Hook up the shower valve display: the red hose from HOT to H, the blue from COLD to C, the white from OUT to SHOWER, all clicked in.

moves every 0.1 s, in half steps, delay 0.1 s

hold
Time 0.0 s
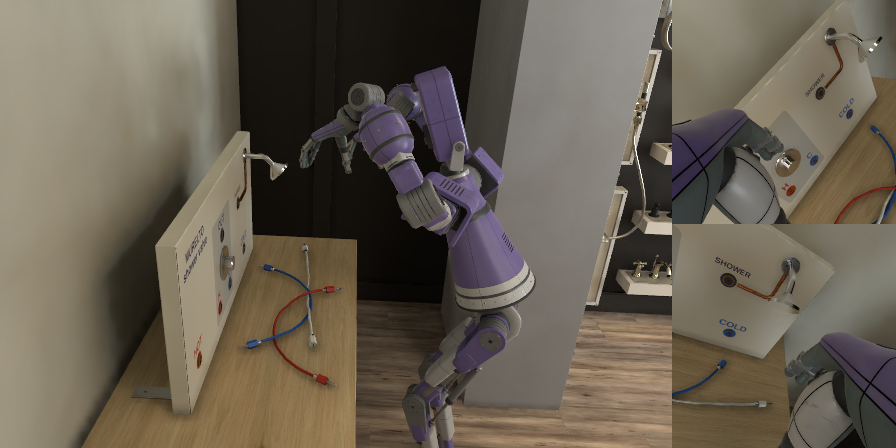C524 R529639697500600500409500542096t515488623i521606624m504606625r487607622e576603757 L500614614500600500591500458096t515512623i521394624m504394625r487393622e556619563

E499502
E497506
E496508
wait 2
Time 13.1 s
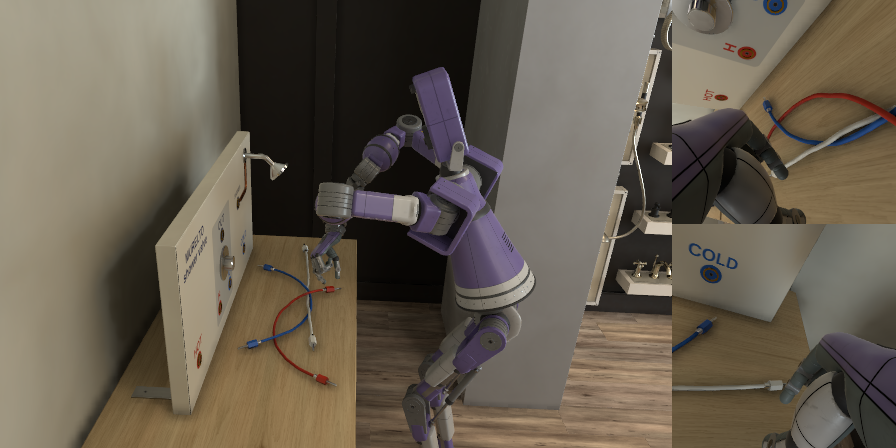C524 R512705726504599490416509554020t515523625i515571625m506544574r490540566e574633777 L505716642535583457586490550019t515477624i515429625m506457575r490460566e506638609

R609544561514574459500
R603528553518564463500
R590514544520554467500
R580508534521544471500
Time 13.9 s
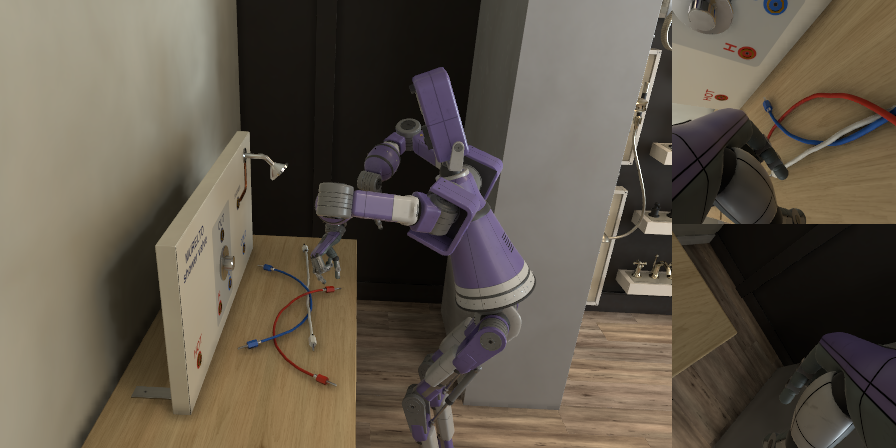C524 R550715745541591492490513599020t515523625i515571625m506544574r490540566e575638779 L505716642535583457586490550019t515477624i515429625m506457575r490460566e506638609

R512500503504506496500
hold
R500500500
hold
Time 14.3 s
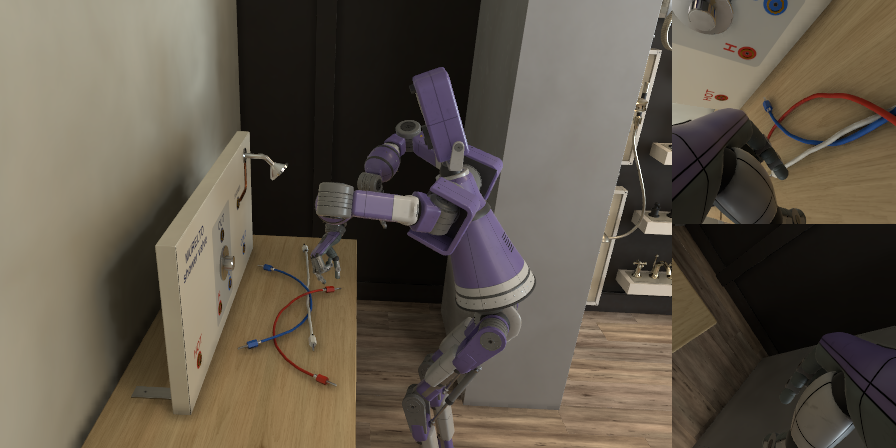C524 R554715746544590493496510599020t515523625i515571625m506544574r490540566e575639779 L505716642535583457586490550019t515477624i515429625m506457575r490460566e506638609

hold
E493506
E471526
E443552
E421573
E420575
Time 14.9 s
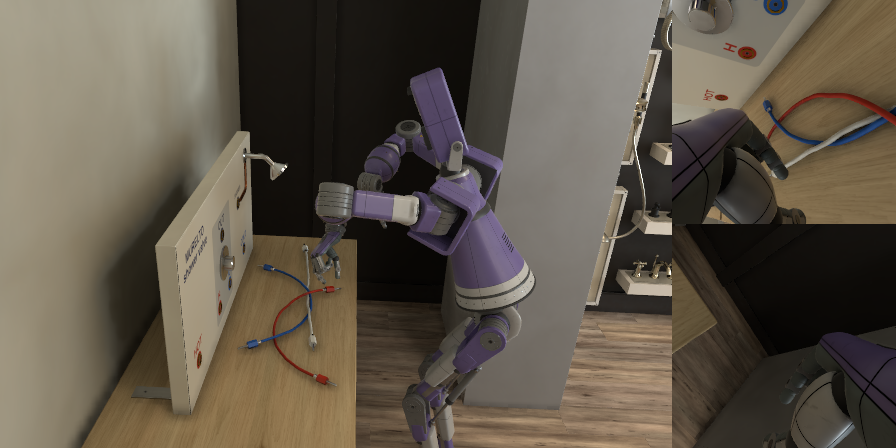C524 R554715746544590493496510599020t515523625i515571625m506544574r490540566e575639779 L505716642535583457586490550019t515477624i515429625m506457575r490460566e506638609

E440556
hold
hold
hold
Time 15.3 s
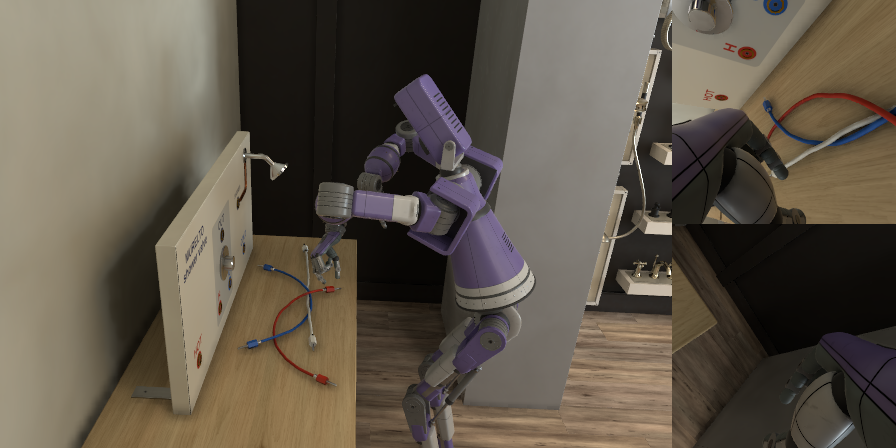C524 R554715746544590493496510599020t515523625i515571625m506544574r490540566e575639779 L505716642535583457586490550019t515477624i515429625m506457575r490460566e506638609

hold
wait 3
B500502502
B501506506
B503512512
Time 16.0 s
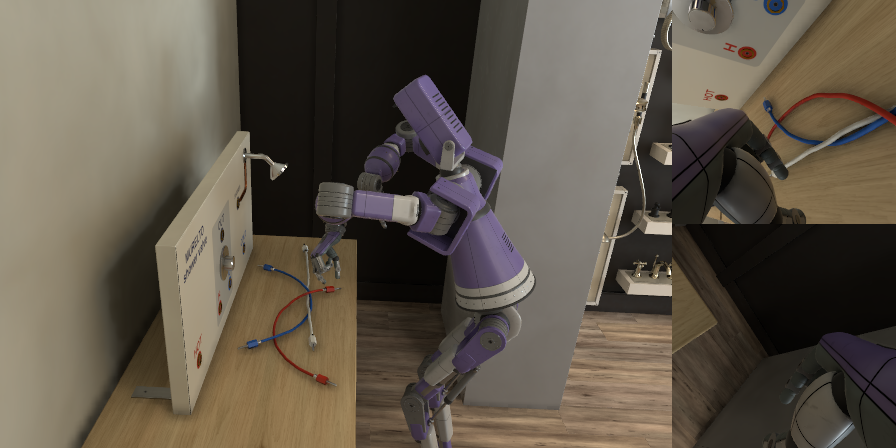C524 R554715746544590493496510599020t515523625i515571625m506544574r490540566e575639779 L505716642535583457586490550019t515477624i515429625m506457575r490460566e506638609

R499498498502500499500 B504517517
B505522522
R499500498 B505527527
B506531531
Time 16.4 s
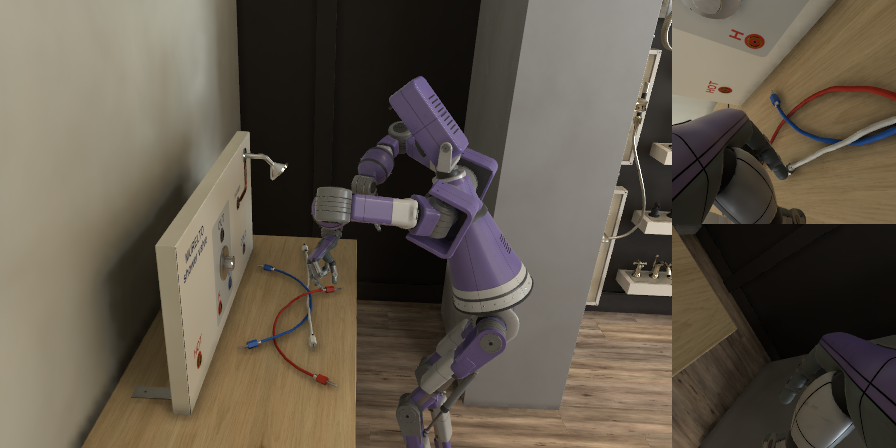C524 R546715738544590495492509599020t515523625i515571625m506544574r490540566e566639772 L502716632537583459583490554019t515477624i515429625m506457575r490460566e505638599

B506535535
B507536536
B507538538
R500500500 B507539539
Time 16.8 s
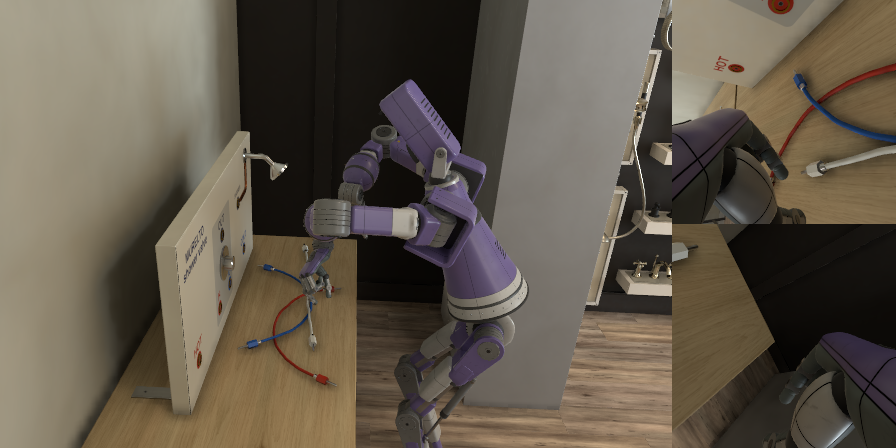C524 R532715720544590500482509598020t515523625i515571625m506544574r490540566e548639755 L498716610541583463578490562019t515477624i515429625m506457575r490460566e504638577

B507539540
B507538539
B507537537
B506535535
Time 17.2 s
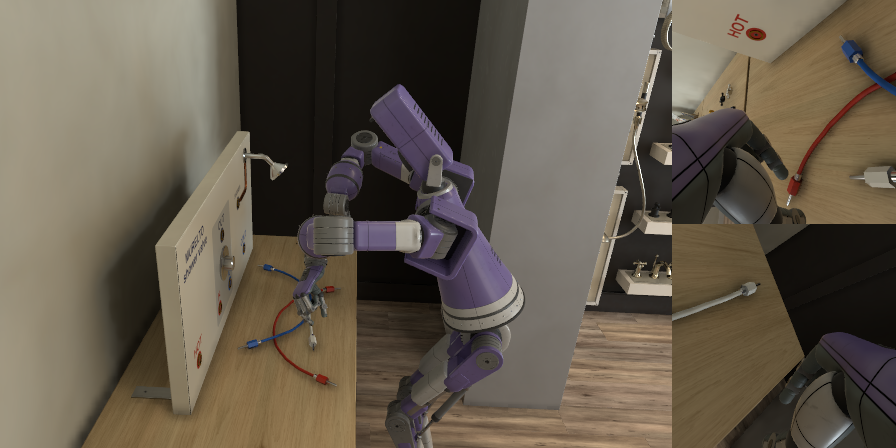C524 R517715697544590505471509595020t515523625i515571625m506544574r490540566e529639734 L496716584544583467570490570019t515477624i515429625m506457575r490460566e506638552

B506531531
B505527527
B504523523
B504518519
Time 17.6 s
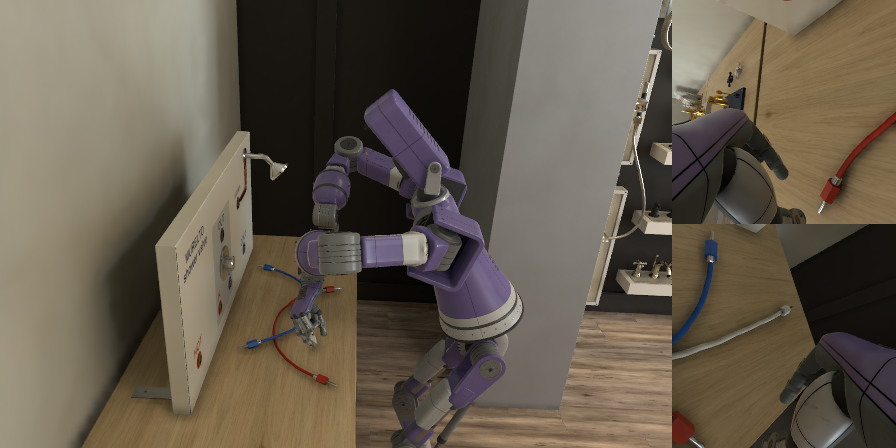C524 R507715677544590509463509592020t515523625i515571625m506544574r490540566e516639714 L497716562547583472564490576019t515477624i515429625m506457575r490460566e509638532

B503513514
B502508508
hold
hold
